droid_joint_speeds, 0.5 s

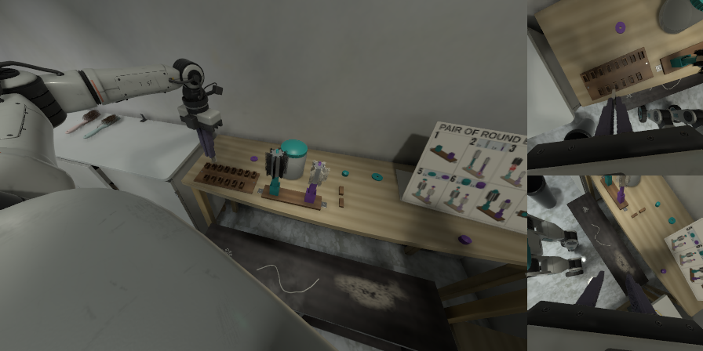R joints 118 64 -98 104 -65 89 -29, 443 -263 328, 9 28 -96, 95 -32 0, 51. L joints 111 80 -115 90 -87 85 18, 419 516 167, 0 1 -100, 15 -99 -1, 6. Torso joints 327. Base. Head 38 46. Camera 134 50 577, 55 43 -72, 61 -79 0

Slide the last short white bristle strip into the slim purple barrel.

[0.00, 0.00, 0.00, 0.01, 0.00, 0.00, 0.00, 0.60, 0.16, -0.45, 0.16, 0.04, 0.23, 0.24, -0.40, 1.00, 0.002, 0.000, 0.000, 0.000, 0.00, 0.00]
